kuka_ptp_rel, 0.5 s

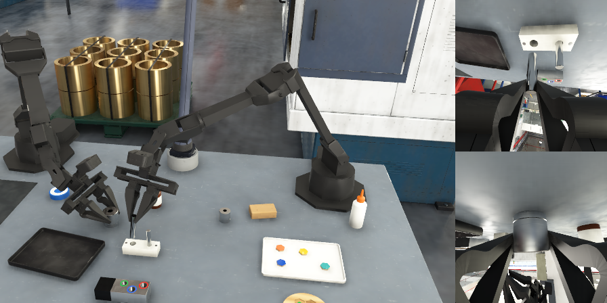R joints 39 20 126 110 35 -140, 343 -96 29, 14 82 -56, -99 17 0, 39. L joints 63 33 77 -49 49 86, 429 0 100, 70 -14 -69, 10 99 -10, 12. Camera 1200 336 724, -87 -14 -48, -17 98 3

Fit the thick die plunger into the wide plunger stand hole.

R: GRIP(28.9)
L: PTP_REL {A1 0.26, A2 0.74, A3 -0.53, A4 0.13, A5 0.71, A6 -0.23}
L: GRIP(2.0)
